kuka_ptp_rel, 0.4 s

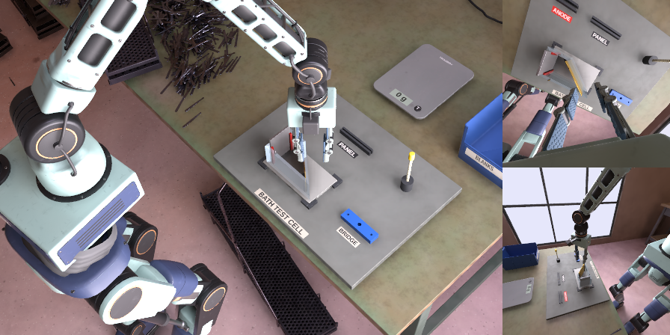R joints 21 41 -19 106 21 36 -87, 423 -281 156, 0 -1 -100, 57 -82 1, 41. Torso joints 375. Camera -216 -786 1290, 38 43 -82, 64 -76 -9

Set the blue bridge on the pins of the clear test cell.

PTP_REL {A1 7.08, A2 7.91, A3 -5.51, A4 -11.62, A5 6.94, A6 6.41, A7 10.11}
GRIP(102.0)
